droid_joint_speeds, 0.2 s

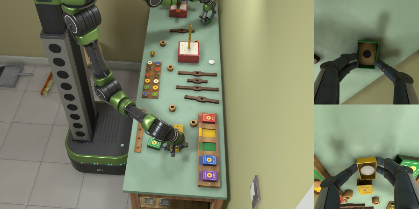R joints 40 11 88 35 -75 143, 497 -458 783, 0 24 -97, -100 0 0, 39, tips 0 -27 145, 12 28 147, -12 28 146. L joints 28 40 43 -10 -44 -164, 672 554 786, 0 0 -100, 77 64 0, 38, tips 0 28 145, 12 -28 146, -12 -27 147. Torso joints 610. Base. Camera 483 -1399 2259, -5 63 -77, 100 7 0

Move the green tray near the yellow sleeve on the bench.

[0.00, 0.01, 0.19, -0.03, -0.17, 0.12, 0.81, 0.000, 0.000, 0.000, 0.000, 0.000, 0.000, 0.000, 0.000, 0.000, -0.12, -0.25, 0.69, -0.04, -0.46, 0.06, 0.81, 0.000, 0.000, 0.000, 0.000, 0.000, 0.000, 0.000, 0.000, 0.000, 0.000, 0.000, 0.000, 0.00]
